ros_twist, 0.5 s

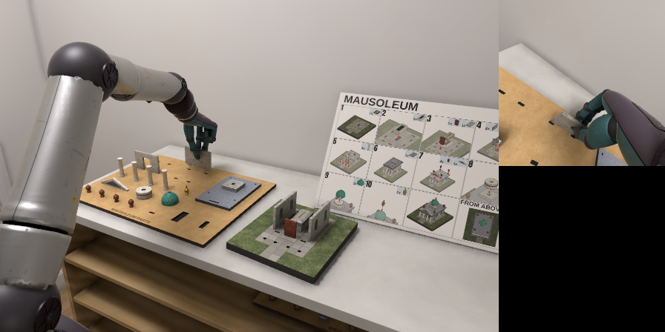R 719 200 76, 0 0 -100, 100 0 0, 1, tips 15 37 124, 24 53 126, 6 54 125, -10 40 60, -21 40 54. Base. Camera -121 -458 486, 79 46 -40, 50 -86 0

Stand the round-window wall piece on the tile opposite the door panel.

twist: {linear: {x: -0.003, y: -0.222, z: 0.012}, angular: {x: 0.00, y: -0.02, z: -0.04}}
gripper: {position: 0.000}
thumb: {thumb_x: 0.000, thumb_y: 0.000, thumb_z: 0.000}
index: {index_x: 0.000, index_y: -0.003, index_z: -0.001}
middle: {middle_x: 0.000, middle_y: 0.000, middle_z: 0.000}
ring: {ring_x: -0.002, ring_y: 0.003, ring_z: -0.004}
little: {little_x: -0.001, little_y: 0.002, little_z: -0.002}
cmd_vel: {linear: {x: 0.000, y: 0.000}, angular: {z: 0.000}}
